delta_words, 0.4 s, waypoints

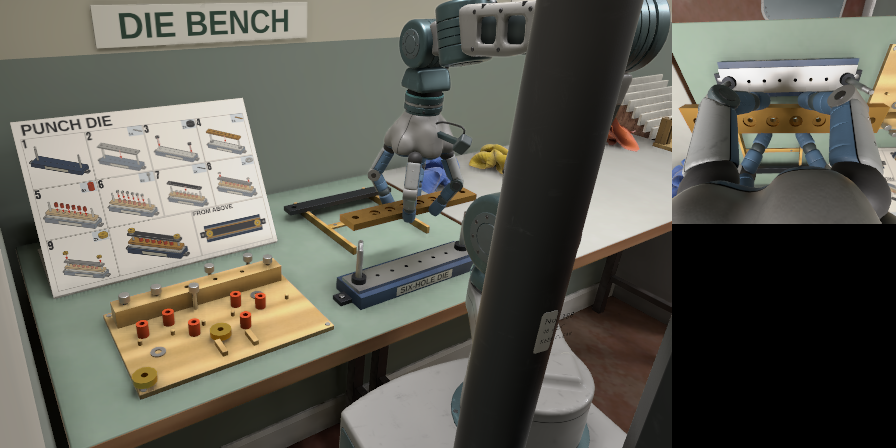R 144 384 862, 0 100 1, -97 0 23, 56, tips 0 -38 156, 38 0 157, 0 38 157, -38 0 157. Base. Camera 514, 2 44 90, 100 -4 0

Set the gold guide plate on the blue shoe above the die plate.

R right 8 down 5 near 27 ccw 1 close 15t500519493i470500488m500471488r530500488 B500500500
